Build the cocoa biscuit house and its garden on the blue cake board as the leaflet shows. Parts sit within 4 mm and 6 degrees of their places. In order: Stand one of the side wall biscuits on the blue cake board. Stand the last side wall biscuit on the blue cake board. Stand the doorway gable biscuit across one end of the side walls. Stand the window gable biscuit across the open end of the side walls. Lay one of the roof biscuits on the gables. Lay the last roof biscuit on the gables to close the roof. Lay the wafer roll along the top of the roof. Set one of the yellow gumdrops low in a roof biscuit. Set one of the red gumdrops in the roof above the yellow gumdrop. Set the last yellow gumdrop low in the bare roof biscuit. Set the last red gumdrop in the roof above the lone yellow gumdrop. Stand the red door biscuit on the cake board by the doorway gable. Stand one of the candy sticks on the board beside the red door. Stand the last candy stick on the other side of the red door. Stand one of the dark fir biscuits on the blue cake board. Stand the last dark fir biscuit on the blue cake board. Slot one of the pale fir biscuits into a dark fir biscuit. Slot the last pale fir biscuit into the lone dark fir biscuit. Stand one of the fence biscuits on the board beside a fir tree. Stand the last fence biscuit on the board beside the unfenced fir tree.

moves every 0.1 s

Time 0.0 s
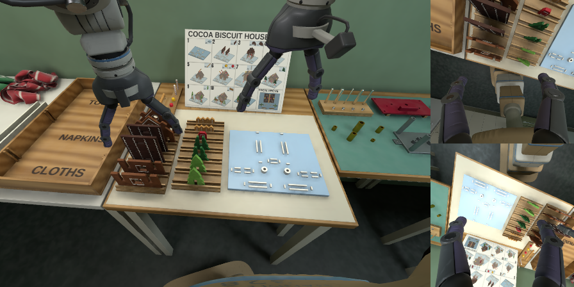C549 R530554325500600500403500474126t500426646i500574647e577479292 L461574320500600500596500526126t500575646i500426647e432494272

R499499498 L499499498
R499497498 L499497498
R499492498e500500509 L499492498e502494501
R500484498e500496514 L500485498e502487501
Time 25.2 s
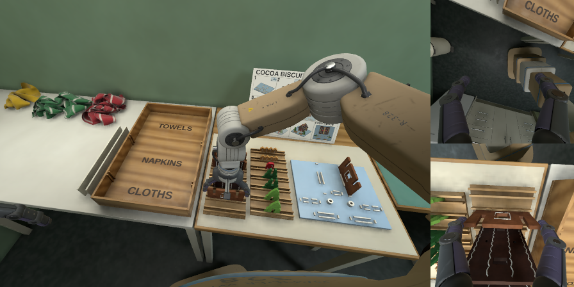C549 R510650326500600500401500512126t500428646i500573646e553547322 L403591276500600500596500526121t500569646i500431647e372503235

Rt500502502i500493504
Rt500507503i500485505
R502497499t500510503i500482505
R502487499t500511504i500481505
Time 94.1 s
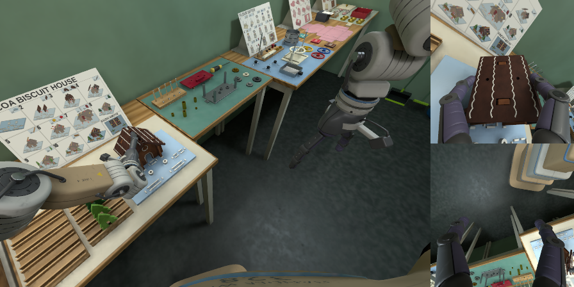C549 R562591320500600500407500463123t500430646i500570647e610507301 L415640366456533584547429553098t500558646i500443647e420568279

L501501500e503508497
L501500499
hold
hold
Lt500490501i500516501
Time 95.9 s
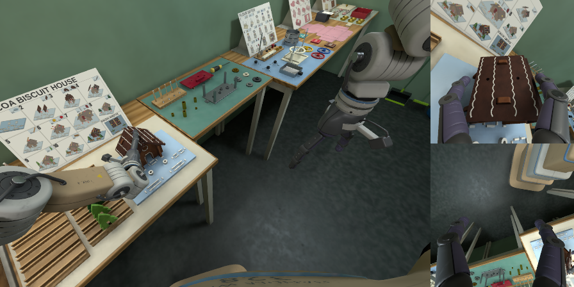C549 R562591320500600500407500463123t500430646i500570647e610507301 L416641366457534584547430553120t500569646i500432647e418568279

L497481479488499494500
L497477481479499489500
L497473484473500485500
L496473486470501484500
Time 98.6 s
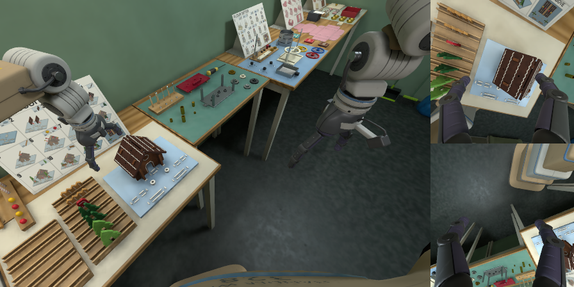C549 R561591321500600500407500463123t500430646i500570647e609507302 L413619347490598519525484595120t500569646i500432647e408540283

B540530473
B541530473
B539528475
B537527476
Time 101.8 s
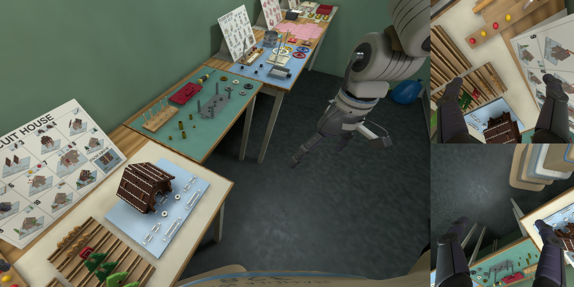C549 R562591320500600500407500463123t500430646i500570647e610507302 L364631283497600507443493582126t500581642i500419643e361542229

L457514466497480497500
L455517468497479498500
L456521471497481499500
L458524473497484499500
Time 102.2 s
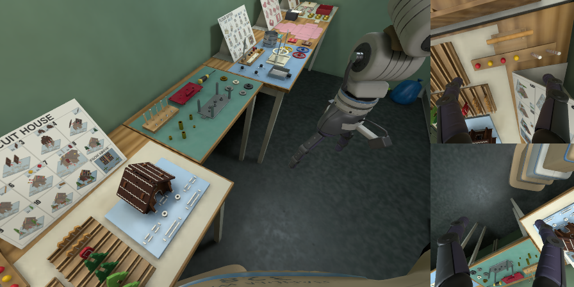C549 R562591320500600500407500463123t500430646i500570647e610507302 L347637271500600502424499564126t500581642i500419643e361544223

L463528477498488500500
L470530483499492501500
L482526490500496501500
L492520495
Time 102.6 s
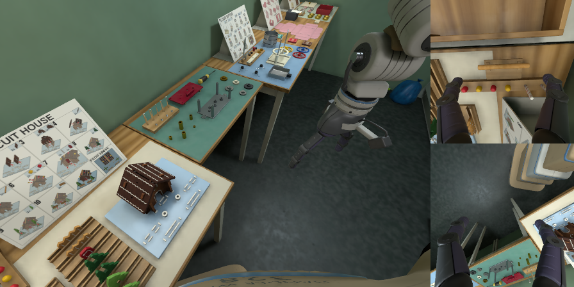C549 R562591320500600500407500463123t500430646i500570647e611507302 L332651262502600499414502551126t500581642i500419643e363551228

L499510498
hold
hold
hold
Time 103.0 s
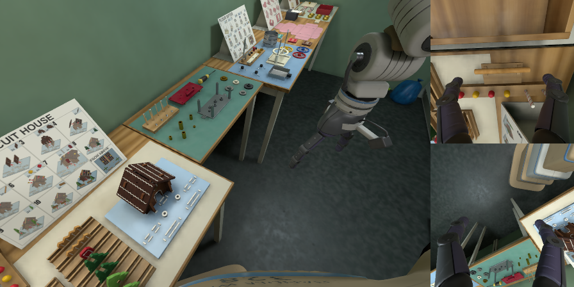C549 R562591320500600500407500463123t500430646i500570647e610507302 L331654261501600500414501551126t500581642i500419643e363553229

hold
hold
L502498501
hold
hold
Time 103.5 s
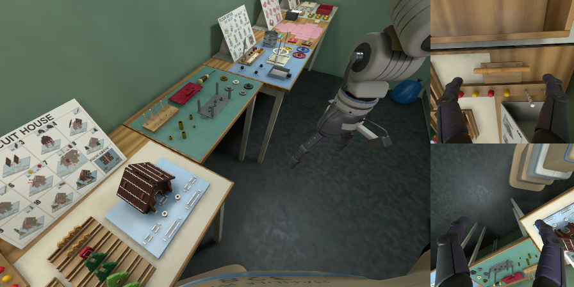C549 R562591320500600500407500463123t500430646i500570647e610507302 L331654262501600500414501551126t500581642i500419643e363553230

L502498500
hold
hold
L502503499
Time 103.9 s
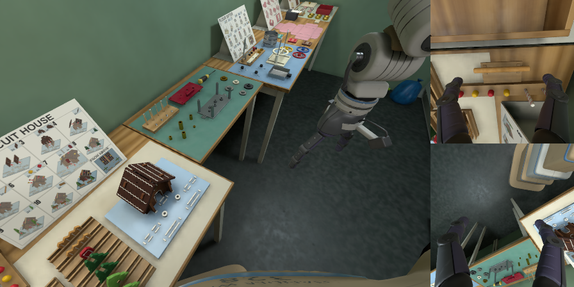C549 R562591320500600500407500463123t500430646i500570647e610507302 L332654262501600500414501551126t500581642i500419643e363553230

L502511498
L502516498
L501516499
L501513499
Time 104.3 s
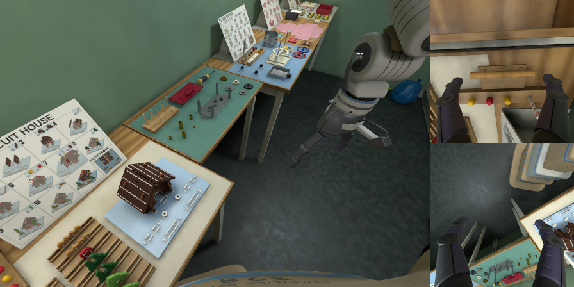C549 R562591320500600500407500463123t500430646i500570647e610507302 L332661261501600499414501551126t500581642i500419643e365557233

L501510499
L502505499
hold
hold
Lt500496502i500503501
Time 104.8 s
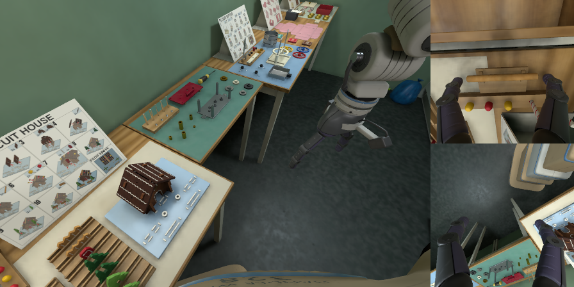C549 R562591320500600500407500463123t500430646i500570647e610507302 L332664261501600500414501551126t500581642i500419643e366560234

Lt500487504i500512504
hold
Li500509503
Lt500504500
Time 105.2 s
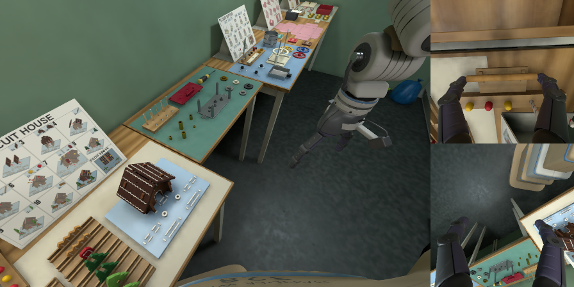C549 R562591320500600500407500463123t500430646i500570647e610507302 L332664262501600500414501551126t500571645i500427646e366560234

Li500511503
Lt500499501i500515504
Lt500493502
Lt500490503i500512502
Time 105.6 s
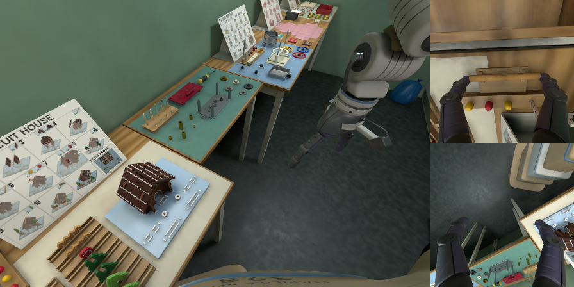C549 R562591320500600500407500463123t500430646i500570647e610507302 L332664262501600500414501551126t500576645i500433647e366560234

L502490499t500487505i500514502
L502479499
L508466502t500489504i500514502
L518456506t500491503
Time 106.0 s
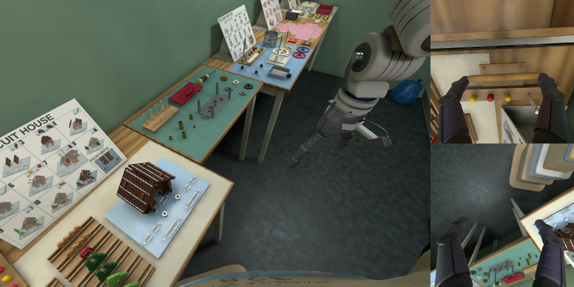C549 R562591320500600500407500463123t500430646i500570647e611507302 L333656262501600500414501551125t500574646i500432646e363554229

L530456512
L541460518
L548468523499500499500
L550474525e501491514
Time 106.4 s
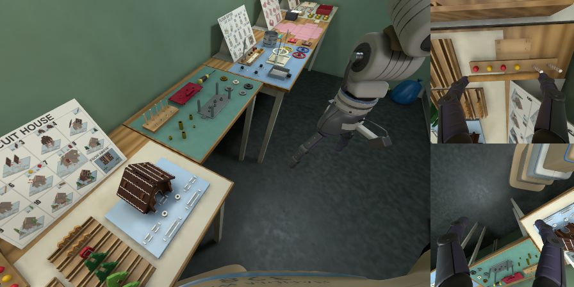C549 R562591320500600500407500463123t500430646i500570647e610507302 L345642268500600500414500551125t500574646i500432646e361546224

L552478527e503494521
L553481528e505495527
L554483530e508493534
L552484529e511485538
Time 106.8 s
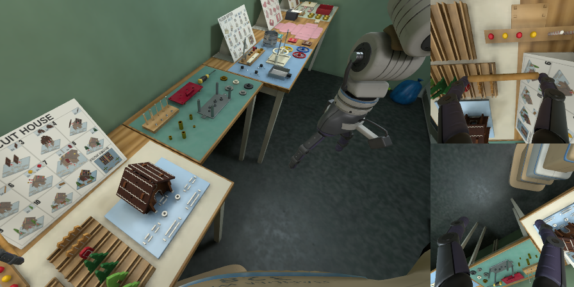C549 R562591320500600500407500463123t500430646i500570647e610507302 L369632282500600500414500551125t500574646i500432646e362543233

L552485530e515480543
Re499502501 L552486531500500500500e520481546
L551487531e525483546
L550488531e528486544
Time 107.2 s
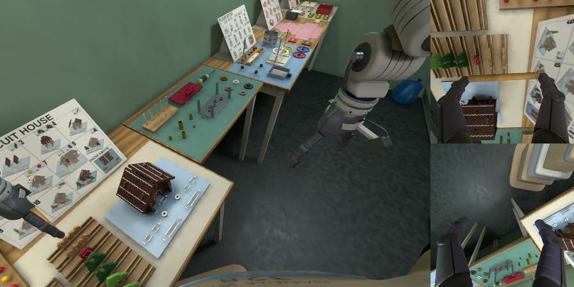C549 R562591320500600500407500463123t500430646i500570647e610507302 L390627295500600500414500551125t500574646i500432646e370535251

L550489532e532491543
L550489533e539489543
L549490534e542490540
L548491534e546494537
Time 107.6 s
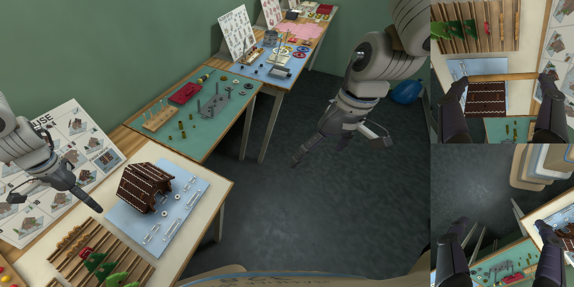C549 R562591320500600500407500463123t500430646i500570647e610507302 L411623310500600499414501551125t500574646i500432646e385530269

L548493534501500500500
L548495534
L546500533
L541505530
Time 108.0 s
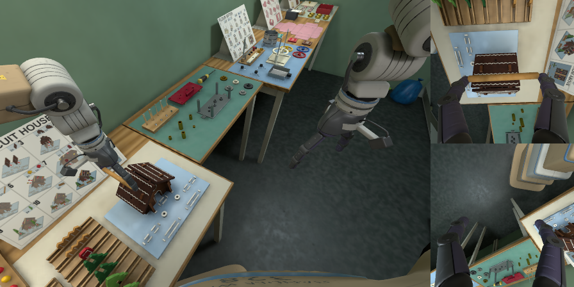C549 R562591320500600500407500463123t500430646i500570647e610507302 L431622325500600499414501551125t500574646i500432646e406531281

L529510523
L516514512
L504511504
L500505500
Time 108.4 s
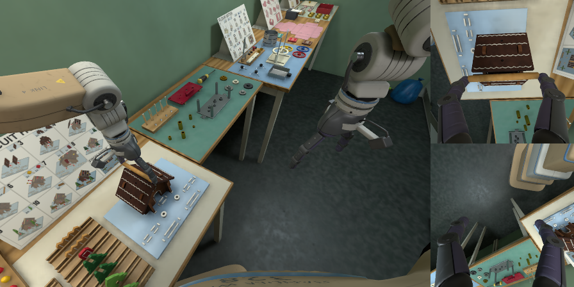C549 R562591320500600500407500463123t500430646i500570647e609507301 L439627332500600499414500551125t500574646i500432646e419536285

hold
hold
hold
hold
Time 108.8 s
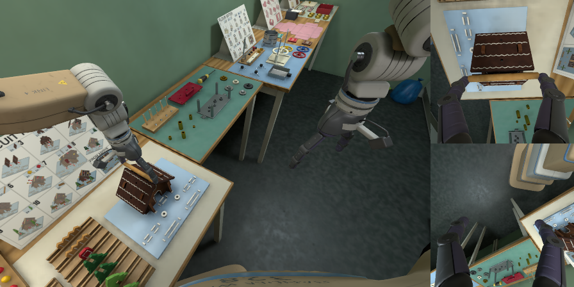C549 R562591320500600500407500463123t500430646i500570647e610507301 L439627332500600500414500551125t500574646i500432646e419536286

L498498497
L497499496
L497499496
L498499497
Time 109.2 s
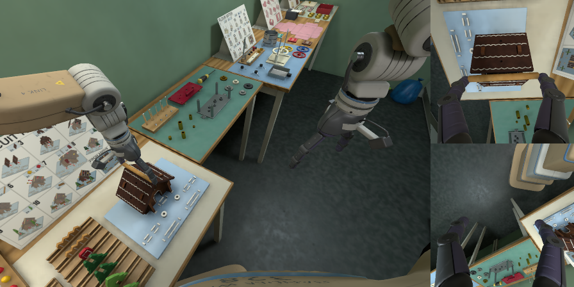C549 R562591320500600500407500463123t500430646i500570647e610507302 L439627331500600500414500551125t500574646i500432646e418536285

hold
hold
hold
L500500497
L501501497
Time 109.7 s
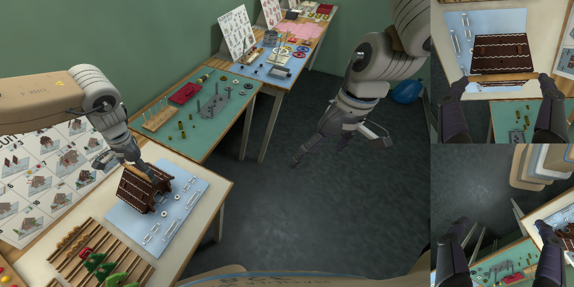C549 R562591320500600500407500463123t500430646i500570647e610507301 L439627331500600500414500551125t500574646i500432646e418536285

L501502497
L501503498501500501500
L501503498
L500503498
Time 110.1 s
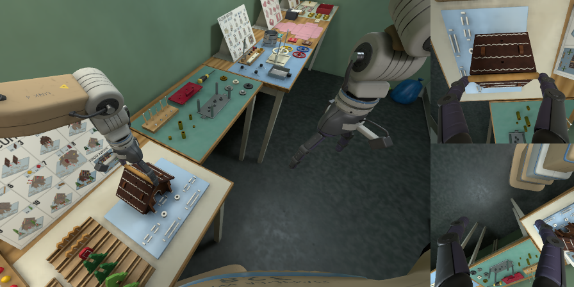C549 R562591320500600500407500463123t500430646i500570647e610507301 L439629331499600500414499551125t500574646i500432646e419537285

L499502498
hold
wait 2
Lt500496502i500507502
Lt500501500i500499500
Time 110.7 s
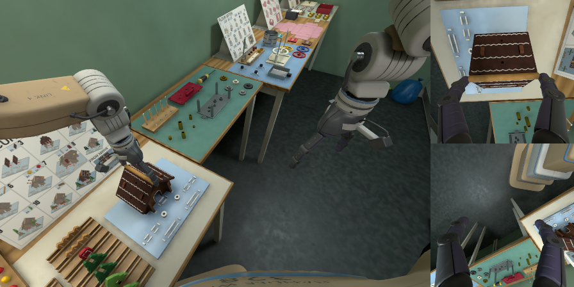C549 R562591320500600500407500463123t500430646i500570647e610507301 L439630331499600501414499551126t500575646i500432646e419538285

Lt500502499i500497500
Lt500504498i500496500
Lt500509494i500488496
Lt500506497i500490497
